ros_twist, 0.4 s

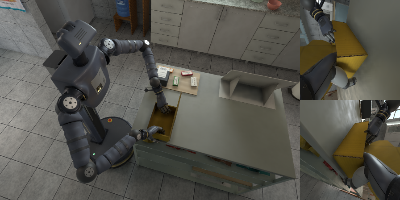R 524 -109 893, 66 -7 -75, 8 100 -2, 39, tips 15 20 124, 21 74 125, 4 74 125, -13 75 121, -27 77 109. L 527 122 893, 65 5 -75, -8 100 1, 39, tips 15 -20 124, 21 -74 125, 4 -74 125, -12 -75 122, -27 -77 109. Base. Camera 586 -565 2002, -15 54 -83, 96 28 1

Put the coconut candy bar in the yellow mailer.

right_twist: {linear: {x: 0.001, y: 0.000, z: 0.149}, angular: {x: 0.00, y: 0.00, z: 0.00}}
right_gripper: {position: 0.040}
right_thumb: {thumb_x: 0.000, thumb_y: 0.000, thumb_z: 0.000}
right_index: {index_x: 0.000, index_y: 0.000, index_z: 0.000}
right_middle: {middle_x: 0.000, middle_y: 0.000, middle_z: 0.000}
right_ring: {ring_x: 0.000, ring_y: 0.000, ring_z: 0.000}
right_little: {little_x: 0.000, little_y: 0.000, little_z: 0.000}
left_twist: {linear: {x: 0.001, y: 0.000, z: 0.142}, angular: {x: 0.00, y: 0.00, z: 0.00}}
left_gripper: {position: 0.039}
left_thumb: {thumb_x: 0.000, thumb_y: 0.000, thumb_z: 0.000}
left_index: {index_x: 0.000, index_y: 0.000, index_z: 0.000}
left_middle: {middle_x: 0.000, middle_y: 0.000, middle_z: 0.000}
left_ring: {ring_x: 0.000, ring_y: 0.000, ring_z: 0.000}
left_little: {little_x: 0.000, little_y: 0.000, little_z: 0.000}
cmd_vel: {linear: {x: 0.000, y: 0.000}, angular: {z: 0.000}}
